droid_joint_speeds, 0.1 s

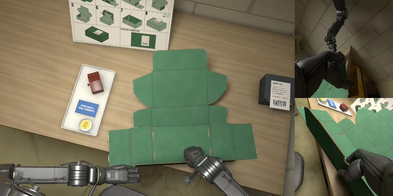R joints 39 50 -78 110 43 -49 23, 386 -133 851, -19 -8 -98, 71 68 -19, 0, tips 15 32 103, 16 42 104, 2 38 102, -10 37 100, -23 40 91. L joints -4 56 -60 128 16 -13 5, 241 43 894, 18 -41 -90, -36 82 -44, 50, tips 13 -8 105, 18 -71 106, 3 -71 105, -10 -71 102, -22 -70 93. Torso joints 842. Base. Camera 194 -38 2043, 30 12 -95, 37 -93 0

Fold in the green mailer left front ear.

[0.00, 0.00, 0.00, 0.00, 0.00, 0.00, 0.00, 1.00, 0.000, 0.000, 0.000, 0.000, 0.000, 0.000, 0.000, 0.000, 0.000, 0.000, 0.000, 0.000, 0.000, 0.000, 0.000, 0.15, -0.01, -0.10, -0.14, 0.08, 0.09, 0.00, 0.37, 0.000, 0.000, 0.000, 0.000, 0.000, 0.000, 0.000, 0.000, 0.000, 0.000, 0.000, 0.000, 0.000, 0.000, 0.000, 0.000, 0.000, 0.000, 0.00]
